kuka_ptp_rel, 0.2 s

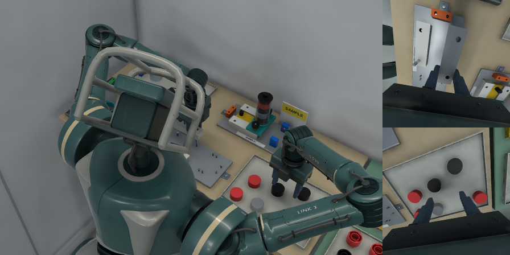R joints 115 40 -122 112 -77 69 -118, 418 -172 80, -1 0 -100, 3 -100 0, 62. L joints 110 45 -114 117 -82 75 -16, 400 173 88, 1 1 -100, 99 10 1, 32. Torso joints 373. Base. Camera -383 -516 1192, 51 46 -72, 68 -74 1

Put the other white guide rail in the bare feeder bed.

L: PTP_REL {A1 -0.60, A2 -0.09, A3 -0.25, A4 0.01, A5 -0.68, A6 -0.47, A7 0.22}
L: GRIP(23.2)
